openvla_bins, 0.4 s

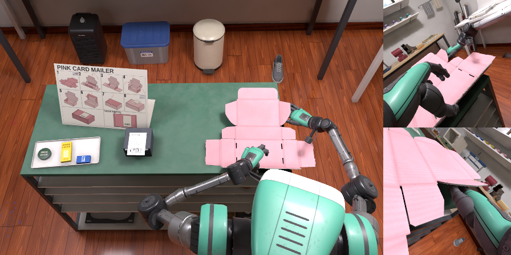R 464 -16 1686, -19 28 94, -69 -72 7, 28, tips 55 104 74, 26 141 100, 4 153 102, -18 145 97, -39 122 85. L 282 143 1441, 34 34 88, -43 89 -17, 67, tips 15 -6 124, 24 -88 125, 7 -88 125, -10 -40 66, -22 -39 60. Base. Camera 2237, -2 -55 -83

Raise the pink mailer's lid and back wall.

128 128 128 128 128 128 73 127 129 128 128 128 128 128 128 128 128 128 128 128 128 128 132 115 128 113 112 180 179 128 128 128 128 128 128 128 128 128 128 128 128 128 128 128 128 128 128
